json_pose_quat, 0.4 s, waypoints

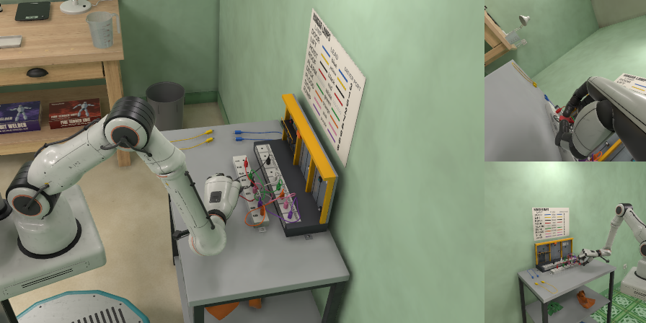R 605 -11 863, 57 45 -69, 26 69 67, 0, tips 25 51 154, 26 79 156, 10 64 89, -15 61 79, -32 60 72. Base. Camera 66 -1074 2033, 37 66 -65, 89 -45 4
{"arm": {"position": [0.605, -0.011, 0.863], "rotation": [0.239, 0.233, 0.889, 0.314], "gripper": 0.000, "thumb": [0.025, 0.051, 0.154], "index": [0.026, 0.079, 0.156], "middle": [0.010, 0.064, 0.089], "ring": [-0.015, 0.061, 0.079], "little": [-0.032, 0.060, 0.072]}, "base": [0.000, 0.000, 0.000]}

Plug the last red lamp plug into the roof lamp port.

{"arm": {"position": [0.633, -0.005, 0.874], "rotation": [0.338, 0.313, 0.849, 0.257], "thumb": [0.027, 0.064, 0.149], "index": [0.028, 0.067, 0.150], "ring": [-0.014, 0.061, 0.079], "little": [-0.031, 0.060, 0.072]}}
